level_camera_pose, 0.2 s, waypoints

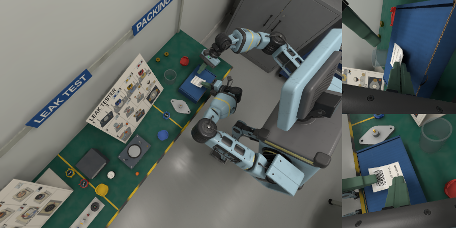R 230 893 503, -44 79 -42, -70 -1 71, 0. L 259 928 437, -69 49 53, 39 87 -30, 0. Base. Camera 1003, 6 97 25, 100 -6 0
R558723376456579458430499571000 L565732359431549553539587470000 B500500500

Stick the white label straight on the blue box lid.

R554728371456579458430499571000 L565733359431549553539587470000
